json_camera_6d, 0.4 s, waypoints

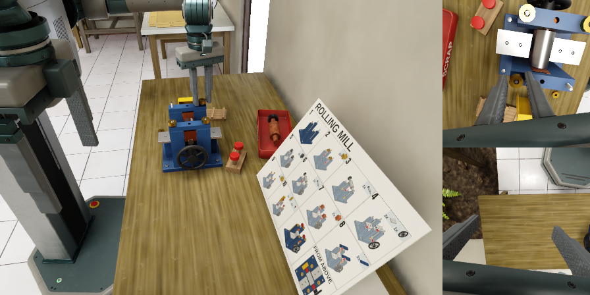R -219 29 425, 0 78 62, 2 -62 78, 128. L -60 -149 905, 0 79 62, -90 26 -34, 31. Base. Camera 1424, 0 -79 -62
{"right": {"position": [-0.219, 0.029, 0.425], "rotation": [-1.000, -0.009, 0.012, 0.016, -0.620, 0.784], "gripper": 0.128}, "left": {"position": [-0.060, -0.149, 0.905], "rotation": [0.431, 0.560, -0.708, -0.903, 0.265, -0.340], "gripper": 0.031}, "base": [0.000, 0.000, 0.000]}

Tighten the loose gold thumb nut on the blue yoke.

{"right": {"position": [-0.219, 0.030, 0.425], "rotation": [-1.000, -0.009, 0.012, 0.015, -0.619, 0.785], "gripper": 0.128}, "left": {"position": [-0.061, -0.149, 0.904], "rotation": [0.996, 0.055, -0.074, -0.092, 0.619, -0.780], "gripper": 0.031}, "base": [0.000, 0.001, 0.000]}
